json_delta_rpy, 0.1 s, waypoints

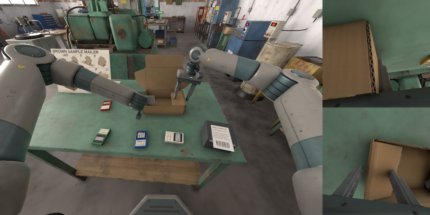R 662 -113 71, 0 18 -98, -2 98 18, 68. L 704 111 25, 80 1 -60, -1 100 0, 9. Base. Head 1 43. Camera 138 1 483, 73 1 -69, 2 -100 0

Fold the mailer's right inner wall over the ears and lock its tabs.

{"right": {"position": {"x": 0.0, "y": 0.0, "z": -12.0}, "rotation": {"roll": -3.5, "pitch": 0.0, "yaw": 0.0}, "grip": 0.41}, "left": {"position": {"x": 0.0, "y": 0.7, "z": -4.2}, "rotation": {"roll": 0.1, "pitch": -1.8, "yaw": 0.3}, "grip": 0.00}, "base": {"forward": 0.3, "left": 0.6, "turn_left": 0.0}, "head": {"pan": 0.6, "tilt": -0.1}}
